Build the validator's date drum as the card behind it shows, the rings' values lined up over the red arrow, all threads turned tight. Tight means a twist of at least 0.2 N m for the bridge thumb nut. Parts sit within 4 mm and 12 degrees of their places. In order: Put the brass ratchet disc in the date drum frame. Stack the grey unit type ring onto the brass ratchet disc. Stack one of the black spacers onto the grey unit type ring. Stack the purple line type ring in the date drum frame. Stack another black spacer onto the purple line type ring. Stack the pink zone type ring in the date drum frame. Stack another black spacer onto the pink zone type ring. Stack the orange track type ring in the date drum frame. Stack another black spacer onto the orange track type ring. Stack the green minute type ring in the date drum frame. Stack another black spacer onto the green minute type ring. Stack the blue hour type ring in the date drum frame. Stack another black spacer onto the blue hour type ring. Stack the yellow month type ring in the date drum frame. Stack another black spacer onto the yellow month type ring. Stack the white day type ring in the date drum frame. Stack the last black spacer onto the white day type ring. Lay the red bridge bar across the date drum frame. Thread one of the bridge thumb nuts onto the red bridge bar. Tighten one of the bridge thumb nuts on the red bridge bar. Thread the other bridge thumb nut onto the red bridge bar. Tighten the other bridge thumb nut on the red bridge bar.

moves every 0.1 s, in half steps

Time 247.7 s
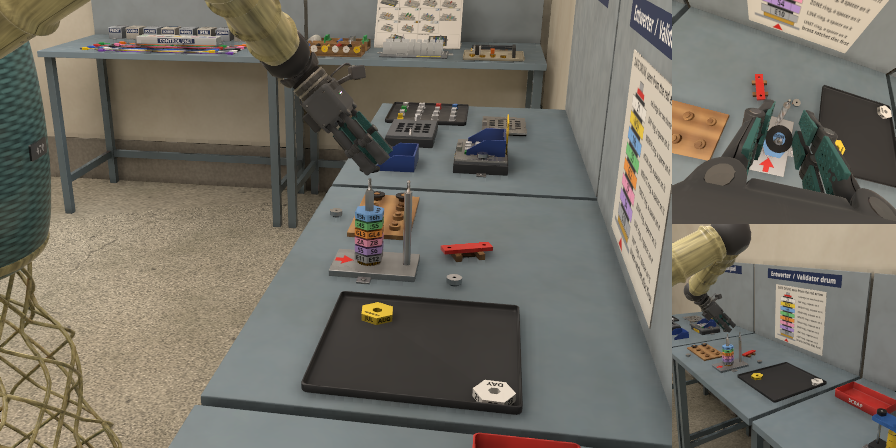C521 R515597577565575488481500402035e444501482

R500502494
hold
hold
hold
R500504502
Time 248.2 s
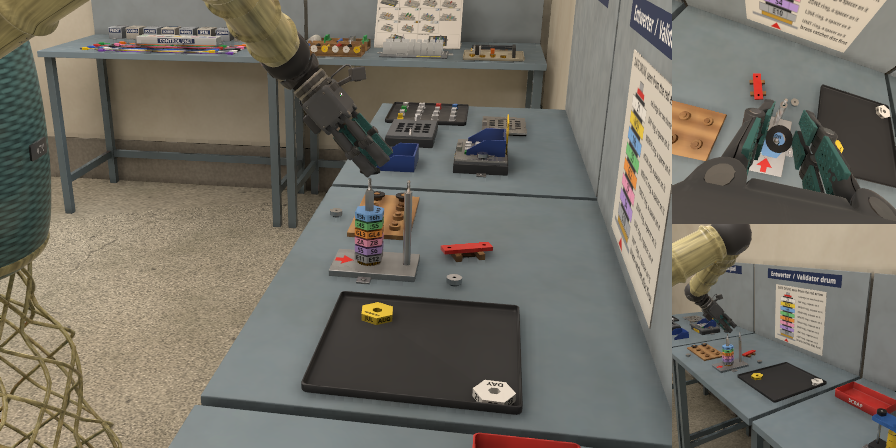C521 R515597576565575487481500402035e444501481

R500512502
R500524500
R502532500
R500532502
R500528502
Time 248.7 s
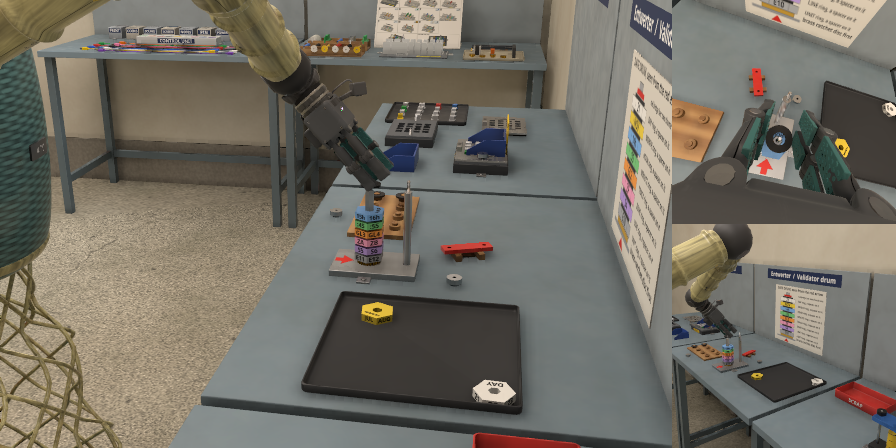C521 R515604576565575487481500402035e446504483

R500524502
R500522500
R500524500e510520502
R502528500
R502524500
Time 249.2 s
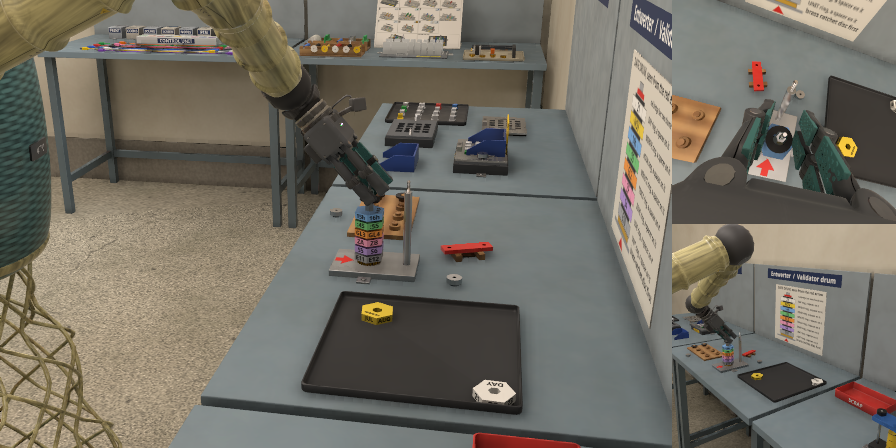C521 R515611576565575487481500402035e449508484

R500520500
R500516500
R500512502500500500512
hold
hold
